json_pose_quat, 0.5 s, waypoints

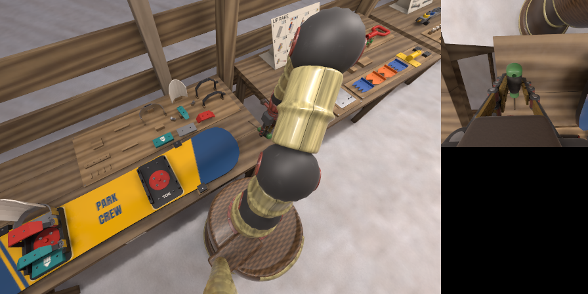R 312 -358 60, 4 0 -100, 7 100 0, 31. Base. Camera 27 148 865, 38 -28 -88, -59 -81 0
{"arm": {"position": [0.312, -0.358, 0.060], "rotation": [0.022, 0.035, 0.999, 0.000], "gripper": 0.031}, "base": [0.000, 0.000, 0.000]}

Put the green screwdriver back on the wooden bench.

{"arm": {"position": [0.301, -0.356, 0.022], "rotation": [0.000, 0.035, 0.999, -0.001], "gripper": 0.023}}
